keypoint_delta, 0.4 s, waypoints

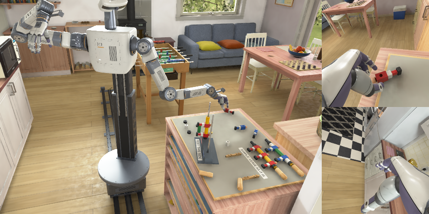R -630 376 1295, 0 100 0, -18 0 -98, 96, tips 15 -12 123, 21 106 124, 4 106 125, -13 107 122, -28 104 102. L 507 889 1576, 38 89 -24, -65 7 -76, 21, tips 15 -22 125, 15 -72 126, 6 -44 74, -10 -40 66, -22 -39 59. Base. Camera 932, 1 49 87, 100 -2 0

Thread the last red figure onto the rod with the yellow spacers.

R500500500 L506515496500499500500499500t500501500i500500500m500501500r500500500l500500500 B500500500
